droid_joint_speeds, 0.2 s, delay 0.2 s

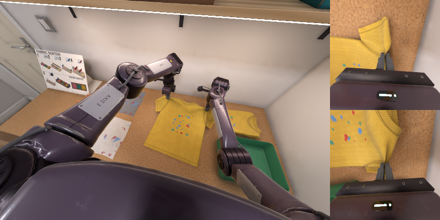R joints 37 -4 -16 65 29 -103 83, 615 -139 84, 0 0 -100, 99 -12 0, 3. L joints 86 -1 -122 25 -71 26 25, 651 135 84, 0 0 -100, 99 -12 0, 3. Torso joints 748. Base. Camera 129 19 669, 57 15 -81, 26 -97 0

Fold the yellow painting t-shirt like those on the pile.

[0.00, -0.02, 0.04, -0.05, -0.06, 0.06, 0.03, 0.98, -0.05, -0.06, -0.11, -0.09, 0.06, 0.09, 0.02, 0.98, 0.091, 0.000, 0.000, 0.00]
